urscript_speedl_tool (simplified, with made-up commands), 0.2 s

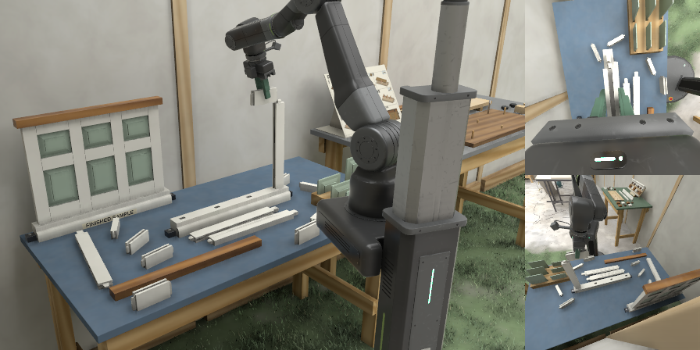R 6 400 1779, 20 97 17, 63 0 -78, 20. Base. Camera 821, 0 37 93, 100 0 0

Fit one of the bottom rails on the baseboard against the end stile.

speedl(in_tool([0.003, -0.015, 0.004, 0.00, 0.00, 0.00]), a=5)
rq_move(254)
set_base([0.000, 0.000, 0.00])
